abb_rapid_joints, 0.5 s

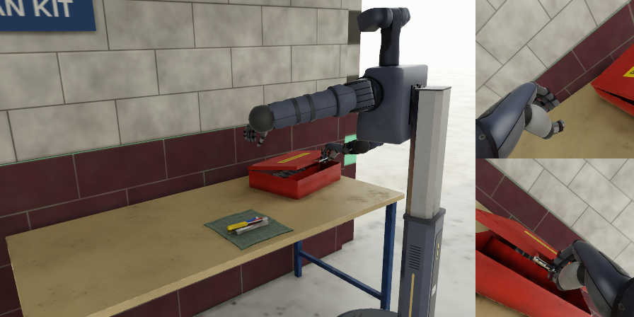R joints 6 59 -59 123 -46 -61 100, 452 -244 168, 59 -3 -81, 81 -4 59, 0, tips 15 40 124, 22 52 125, 4 52 125, -13 55 121, -28 53 109. L joints 75 54 -90 118 22 -51 72, 583 142 322, 37 -12 -92, -88 27 -39, 30, tips 15 -24 124, 21 -70 125, 4 -70 126, -13 -69 122, -27 -72 109. Torso joints 872. Base. Camera -505 1468 697, 65 -72 -25, -75 -66 -4
T_ROB_R: MoveAbsJ [6.0,58.7,-58.9,122.9,-46.2,-61.0,99.7], vmax, fine, tool0;
T_ROB_R: g_MoveTo 0.0;
T_ROB_R: Set_thumb [15.0,39.7,123.6];
T_ROB_R: Set_index [21.7,51.8,124.5];
T_ROB_R: Set_middle [3.6,52.0,124.5];
T_ROB_R: Set_ring [-12.8,54.8,121.5];
T_ROB_R: Set_little [-28.2,53.3,108.9];
T_ROB_L: MoveAbsJ [75.4,53.6,-89.7,118.1,21.5,-51.0,71.7], vmax, fine, tool0;
T_ROB_L: g_MoveTo 30.1;
T_ROB_L: Set_thumb [14.9,-24.4,124.4];
T_ROB_L: Set_index [21.1,-69.5,125.2];
T_ROB_L: Set_middle [3.9,-69.5,125.5];
T_ROB_L: Set_ring [-12.7,-69.3,122.0];
T_ROB_L: Set_little [-27.4,-71.9,109.1];
Set_torso [871.8];
Set_base [0.0,0.0,0.0];

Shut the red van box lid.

T_ROB_R: MoveAbsJ [3.7,55.4,-61.5,115.3,-57.2,-59.8,108.1], vmax, fine, tool0;
T_ROB_R: g_MoveTo 0.3;
T_ROB_R: Set_thumb [17.0,53.2,118.2];
T_ROB_R: Set_index [20.1,43.7,121.1];
T_ROB_R: Set_middle [3.9,50.1,123.0];
T_ROB_R: Set_ring [-11.9,53.2,120.8];
T_ROB_R: Set_little [-27.4,52.1,109.3];
T_ROB_L: MoveAbsJ [75.4,53.8,-89.6,118.4,21.4,-51.2,71.8], vmax, fine, tool0;
T_ROB_L: g_MoveTo 30.4;
T_ROB_L: Set_thumb [15.1,-23.8,124.4];
T_ROB_L: Set_index [21.0,-69.6,125.2];
T_ROB_L: Set_middle [3.9,-69.8,125.5];
T_ROB_L: Set_ring [-12.7,-69.4,122.0];
T_ROB_L: Set_little [-27.4,-72.0,109.1];
Set_base [0.2,0.0,0.0];
